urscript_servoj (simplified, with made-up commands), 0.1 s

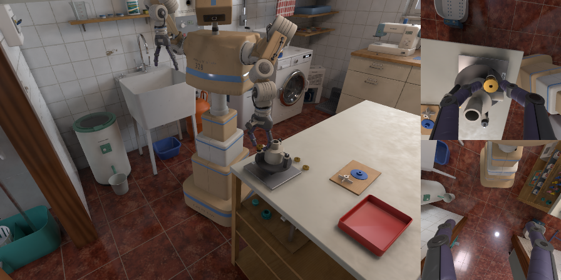R joints 147 0 -108 82 -84 58 75, 337 -83 385, 0 0 -100, 0 100 0, 126, tips 0 -74 146, 0 74 147. L joints -45 143 7 86 -38 37 -149, 413 494 150, 0 0 -100, -18 -98 0, 33, tips 0 25 146, 0 -24 146. Torso joints 516. Base. Camera 1150 822 702, -66 -52 -55, -60 80 -5
right: servoj([2.5655, -0.0024, -1.8867, 1.4279, -1.4685, 1.0067, 1.3163])
right: rq_move(0)
right: set_thumb([0.000, -0.074, 0.146])
right: set_index([0.000, 0.074, 0.147])
left: servoj([-0.7891, 2.5002, 0.1144, 1.4977, -0.6683, 0.6461, -2.6059])
left: rq_move(189)
left: set_thumb([0.000, 0.025, 0.146])
left: set_index([0.000, -0.024, 0.146])
set_torso([0.516])
set_base([0.000, 0.000, 0.0000])

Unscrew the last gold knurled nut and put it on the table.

left: servoj([-0.7890, 2.5000, 0.1149, 1.4977, -0.6688, 0.6456, -2.6040])
left: rq_move(211)
left: set_thumb([0.000, 0.019, 0.146])
left: set_index([0.000, -0.019, 0.146])
set_base([0.000, 0.000, -0.0003])
